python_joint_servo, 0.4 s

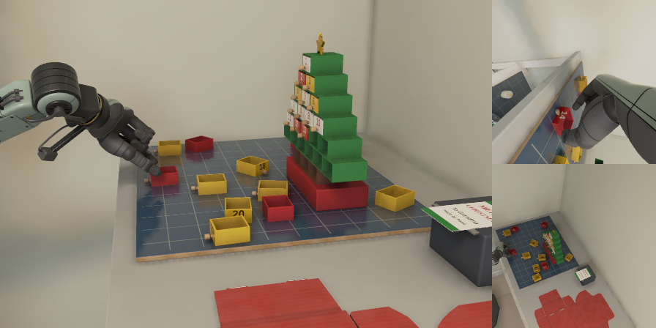R joints 16 -12 125 48 -84 -115, 497 49 50, 70 1 -71, -2 100 0, 30, tips 19 22 149, 19 90 150, 8 53 89, -13 48 79. Torso joints 636. Base. Camera 461 -938 363, 22 93 -31, 97 -23 -1
arm.servo_j([0.274, -0.205, 2.190, 0.837, -1.466, -2.000])
arm.gripper.move(0.030)
arm.move_thumb(0.019, 0.022, 0.149)
arm.move_index(0.019, 0.090, 0.150)
arm.move_middle(0.008, 0.053, 0.089)
arm.move_ring(-0.013, 0.048, 0.079)
torso.move(0.636)
base.move(0.000, 0.000, 0.000)

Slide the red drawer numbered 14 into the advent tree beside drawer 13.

arm.servo_j([0.272, -0.213, 2.153, 0.836, -1.440, -2.027])
arm.move_middle(0.008, 0.053, 0.088)
